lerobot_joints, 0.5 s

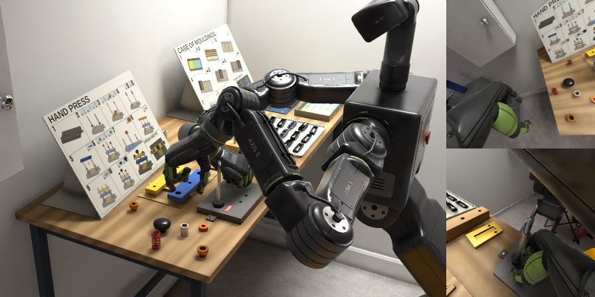R joints 88 -16 -110 50 118 -115 -119, 399 17 36, 9 -42 -90, -97 -23 1, 24, tips 14 20 124, 15 73 126, 7 44 74, -10 41 66, -22 40 59. L joints 123 98 -90 130 79 -94 49, 343 420 231, 0 -1 -100, -94 -34 0, 26, tips 15 -18 124, 15 -75 125, 6 -43 74, -10 -40 66, -22 -39 60. Torso joints 341. Base. Camera -176 1340 828, 39 -81 -43, -90 -44 2
{"right_j1.pos": 88.1, "right_j2.pos": -15.8, "right_j3.pos": -109.6, "right_j4.pos": 50.1, "right_j5.pos": 117.7, "right_j6.pos": -115.1, "right_j7.pos": -118.7, "right_grip.pos": 24, "right_thumb_x.pos": 14.4, "right_thumb_y.pos": 19.9, "right_thumb_z.pos": 124.5, "right_index_x.pos": 15.0, "right_index_y.pos": 73.2, "right_index_z.pos": 125.8, "right_middle_x.pos": 6.7, "right_middle_y.pos": 43.6, "right_middle_z.pos": 73.8, "right_ring_x.pos": -9.7, "right_ring_y.pos": 40.5, "right_ring_z.pos": 65.6, "right_little_x.pos": -21.5, "right_little_y.pos": 39.6, "right_little_z.pos": 59.1, "left_j1.pos": 122.9, "left_j2.pos": 97.7, "left_j3.pos": -90.0, "left_j4.pos": 129.9, "left_j5.pos": 79.0, "left_j6.pos": -94.1, "left_j7.pos": 48.6, "left_grip.pos": 27, "left_thumb_x.pos": 15.2, "left_thumb_y.pos": -18.2, "left_thumb_z.pos": 124.4, "left_index_x.pos": 15.0, "left_index_y.pos": -75.4, "left_index_z.pos": 125.4, "left_middle_x.pos": 6.4, "left_middle_y.pos": -43.4, "left_middle_z.pos": 74.4, "left_ring_x.pos": -9.8, "left_ring_y.pos": -40.2, "left_ring_z.pos": 65.8, "left_little_x.pos": -21.7, "left_little_y.pos": -39.3, "left_little_z.pos": 59.8, "t1.pos": 341.4, "forward.pos": 0.0, "left.pos": 0.0, "turn_left.pos": 0.0}

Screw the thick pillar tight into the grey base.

{"right_j1.pos": 87.7, "right_j2.pos": -14.8, "right_j3.pos": -108.1, "right_j4.pos": 50.4, "right_j5.pos": 117.9, "right_j6.pos": -114.5, "right_j7.pos": -115.6, "right_grip.pos": 11, "right_thumb_x.pos": 15.2, "right_thumb_y.pos": 29.3, "right_thumb_z.pos": 124.5, "right_index_x.pos": 15.0, "right_index_y.pos": 65.5, "right_index_z.pos": 125.5, "right_middle_x.pos": 6.7, "right_middle_y.pos": 43.7, "right_middle_z.pos": 73.9, "right_ring_x.pos": -9.7, "right_ring_y.pos": 40.5, "right_ring_z.pos": 65.4, "right_little_x.pos": -21.5, "right_little_y.pos": 39.7, "right_little_z.pos": 58.9, "left_j1.pos": 122.9, "left_j2.pos": 97.6, "left_j3.pos": -90.0, "left_j4.pos": 129.9, "left_j5.pos": 78.9, "left_j6.pos": -94.1, "left_j7.pos": 48.6, "left_grip.pos": 27, "left_thumb_x.pos": 15.0, "left_thumb_y.pos": -17.6, "left_thumb_z.pos": 124.6, "left_index_x.pos": 15.1, "left_index_y.pos": -75.8, "left_index_z.pos": 125.3, "left_middle_x.pos": 6.4, "left_middle_y.pos": -43.4, "left_middle_z.pos": 74.5, "left_ring_x.pos": -9.9, "left_ring_y.pos": -40.1, "left_ring_z.pos": 65.7, "left_little_x.pos": -21.5, "left_little_y.pos": -39.3, "left_little_z.pos": 59.9, "t1.pos": 341.5, "forward.pos": 0.0, "left.pos": -0.1, "turn_left.pos": 0.0}
